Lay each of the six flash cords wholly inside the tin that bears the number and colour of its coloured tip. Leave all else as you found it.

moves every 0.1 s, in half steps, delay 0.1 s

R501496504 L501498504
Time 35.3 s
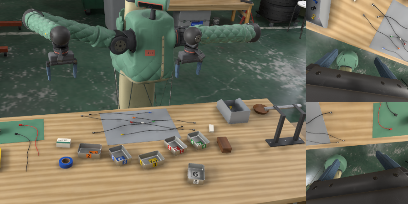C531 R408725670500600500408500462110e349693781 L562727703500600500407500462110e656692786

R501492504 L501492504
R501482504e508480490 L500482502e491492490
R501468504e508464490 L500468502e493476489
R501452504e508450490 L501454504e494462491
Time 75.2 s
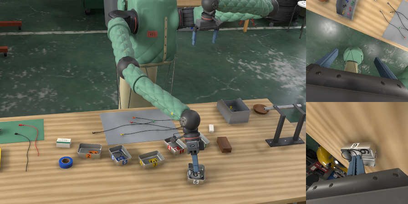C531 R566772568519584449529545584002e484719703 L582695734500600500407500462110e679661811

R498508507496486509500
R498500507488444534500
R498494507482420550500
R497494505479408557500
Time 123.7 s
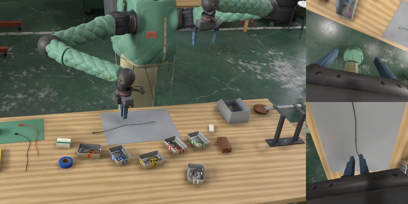C531 R484764654500600500543500410014e381707728 L582695734500600500407500462110e679662811

R502534500500498500500
R502552500 L500498502
R502552501
R501540504
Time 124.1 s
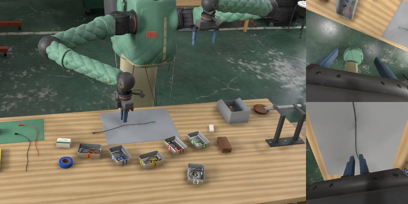C531 R484771653500600500544500410014e381709728 L582694734500600500407500462110e679662811

R501522504
R501508504500500500497
hold
hold
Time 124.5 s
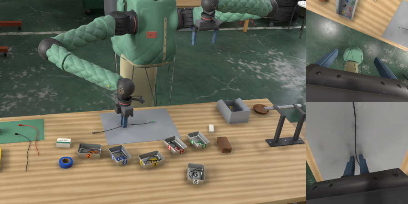C531 R484777654500600500544500410015e381712727 L582694734500600500407500462110e679662811

hold
R500498502500500500497
hold
R500498502500500500497
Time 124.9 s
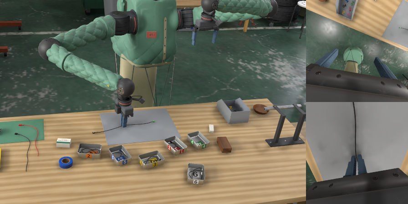C531 R484777654500600500544500410007e381712727 L582694734500600500407500462110e679662811

hold
hold
hold
R500486502e510494491
R500462502e509486494
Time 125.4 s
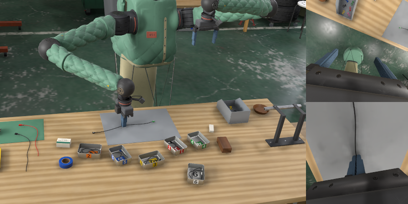C531 R484777654500600500544500410002e381711727 L582695734500600500407500462110e679662811

R502430501e509482494
R503402503e511472493
R501388504
R500388502
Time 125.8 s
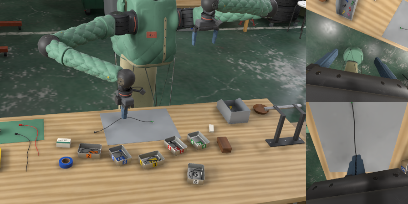C531 R484759654500600500544500410002e381705728 L582695734500600500407500462110e679663811

R502406501
R500436502
R501462504
R500472502
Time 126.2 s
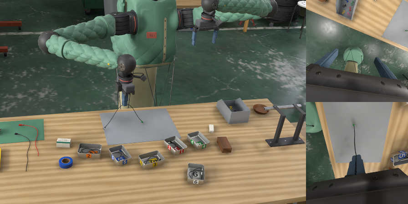C531 R484745654500600500544500410002e382702728 L582694734500600500407500462110e679662811

R502476501
R507474502500498500500
R516470500500492500500e525484484
R530462495500484500500e535482477
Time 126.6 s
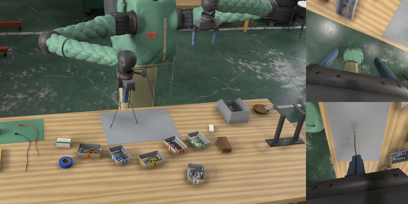C531 R485741653500600500545500411002e383701727 L582694734500600500407500462110e679662811

R547454490500476500500
R565450486498470500500
R580456480498462500500
R593472477500452500500
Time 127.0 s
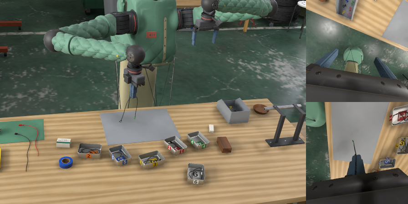C531 R498731650500600500564500423002e394695720 L582695734500600500407500462110e679662811

R603488474500448500500e604492447
R611494472500446500500e611494450
R613496472498444500500e618494452
R611498474498444500500e617498458
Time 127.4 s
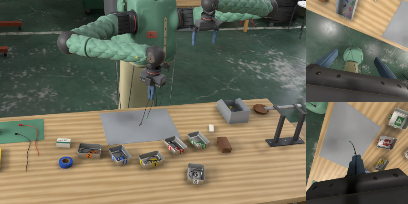C531 R521730643500600501589501454002e415693710 L582695734500600500407500462110e679662811

R611496474498444499500e620502462
R611494472500444498500e626504467
R611496472500444498500e629504472
R611498472498444500500e629504480
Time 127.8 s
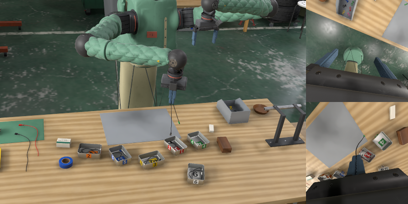C531 R541730637500600501599500490002e432692705 L582695734500600500407500462110e679662811

R607498473498446500500e630504486
R601498477498448500500e631506490
R588498480500456498500e618508495
R570496485500464498500
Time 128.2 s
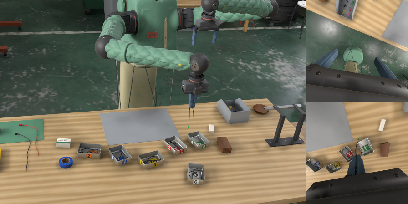C531 R566730631500600501595500531002e461691702 L582695734500600500407500462110e679662811

R552496487498472499500
R539498490498478500500
R521498495498488500500
R510496500
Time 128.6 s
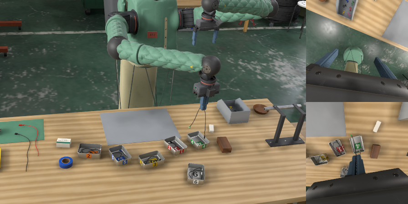C531 R575730628499600500588500547002e472691702 L582695734500600500407500462110e679662811

R500496500500498498500
R499496502
hold
hold
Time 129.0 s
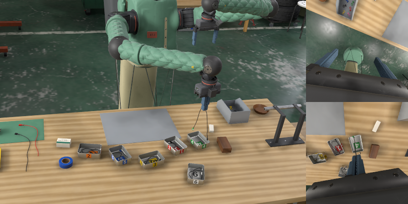C531 R575730628500600500588500548002e473691702 L582694734500600500407500462110e679662811

R500496502
L499498502
hold
hold
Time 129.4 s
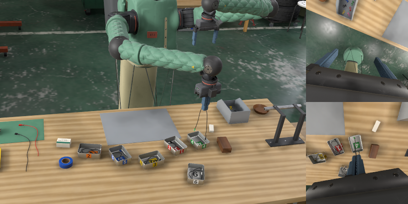C531 R576730628500600500588500547002e473691702 L582695734500600500407500462110e679662811

hold
hold
hold
hold
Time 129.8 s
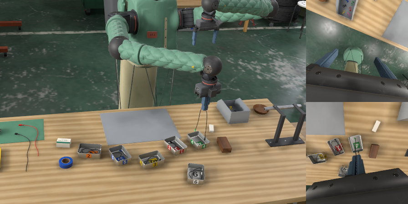C531 R575730628500600500588500547002e473691702 L582695734500600500407500462110e679662811

hold
R499510502
R498524500
R498542500
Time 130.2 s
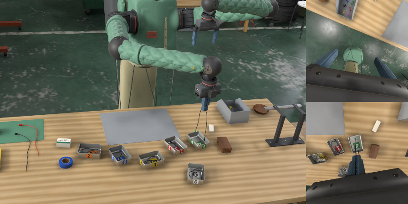C531 R575732628500600500588500547002e473692702 L582695734500600500407500462110e679662811

R500548498500506500500
R498542499500528500500e522526499
R498526500500556500500e521516501
R499510502498584500500e525512500
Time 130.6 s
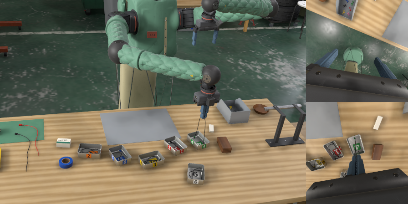C531 R575742627500600500596500528002e472696702 L582695734500600500407500462110e679662811

R499504504498602500500e525514500
R499498504500610500500 L499496502
R497500503500614500500e521508503
R497500503500614500500
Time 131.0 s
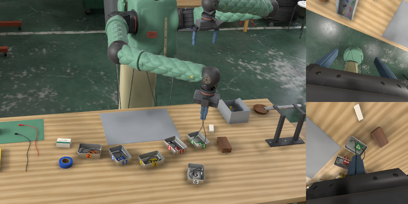C531 R575743628500600500588500452002e472697702 L582695734500600500407500462110e679662811

R499498502500612500500e521506503
R499498502500614500500
R499500502500610500500e523504502
R497512505500612500500
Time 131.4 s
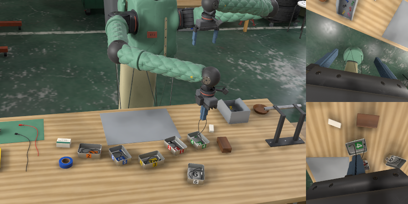C531 R575744628500600500526500403002e472696702 L582695734500600500407500462110e679662811

R499522502500614500500
R499540502500614500500e522532499
R499550502500612500500e522530499
R499554502500614500500e522534499
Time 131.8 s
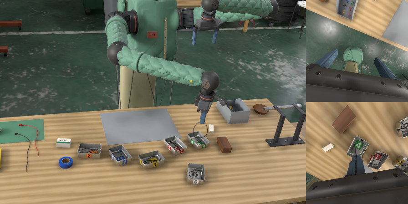C531 R575751628500600500447500415002e471699701 L582695734500600500407500462110e679662811

R499550502500614500500e519534501
R499540502500612500500e521532501
R497534503498612500500e519526501
R499528502498612500500e523524501
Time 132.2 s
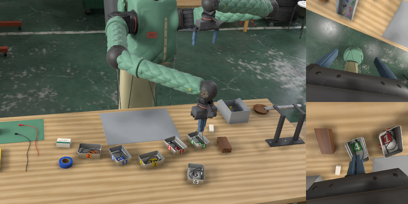C531 R575760628500600501404500472002e471703701 L582694734500600500407500462110e679662811

R499530502500612500500e521526503
R499526502500610498500e521520501
R499530502500614500500e521526503
R498524500500612500500e527526500
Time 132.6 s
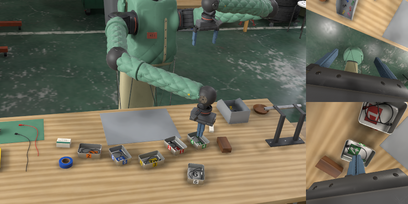C531 R575768628500600500420500560002e471706701 L582695734500600500407500462110e679662811

R499528502500612500500e525526500
R497530503498606500500e521526501
R499528502498588500500e521526503
R500514502500532500500e527518501
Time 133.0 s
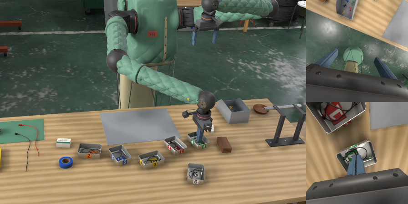C531 R575775628500600500482500598002e471709701 L582695734500600500407500462110e679662811

R500504502500474500500
R499500502500426500500
R497500503500402500500e521514501
R499498502500392498500
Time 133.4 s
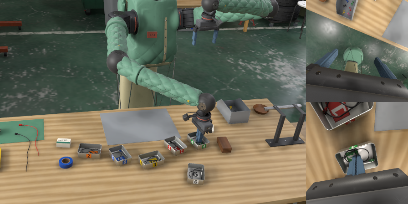C531 R575776628500600500452500588002e471710701 L582695734500600500407500462110e679662811

R499496502500388500500
R498496500500390500500e523512502
R499496502500398500500
R499496502500426500500
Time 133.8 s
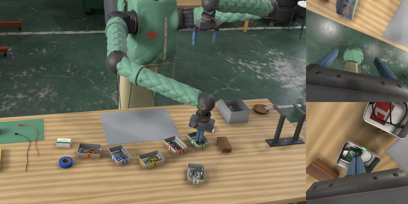C531 R575776628500600500404500527002e471711701 L582694734500600500407500462110e679662811

R499500504500458500512
R500498502500484500500
hold
R499496502
